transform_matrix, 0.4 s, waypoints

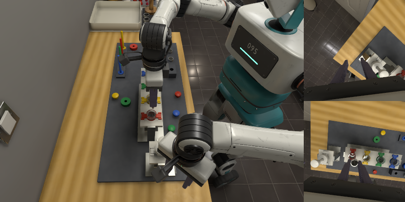R 521 4 229, -1 0 -100, -34 -94 0, 29. L 548 268 195, 0 0 -100, 47 -88 0, 50. Base. Camera 691 401 777, -23 -57 -79, -93 36 2
right matrix: 0.939 -0.343 -0.014 0.521 -0.343 -0.939 0.001 0.004 -0.013 0.004 -1.000 0.229; gripper: 0.029
left matrix: 0.883 0.470 -0.003 0.548 0.470 -0.883 0.000 0.268 -0.002 -0.001 -1.000 0.195; gripper: 0.050
base: 0.000 0.000 0.000

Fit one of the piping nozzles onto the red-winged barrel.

right matrix: 0.939 -0.344 -0.001 0.532 -0.343 -0.939 0.003 0.014 -0.002 -0.002 -1.000 0.217; gripper: 0.024
left matrix: 0.883 0.470 -0.003 0.548 0.470 -0.883 -0.001 0.268 -0.003 -0.001 -1.000 0.195
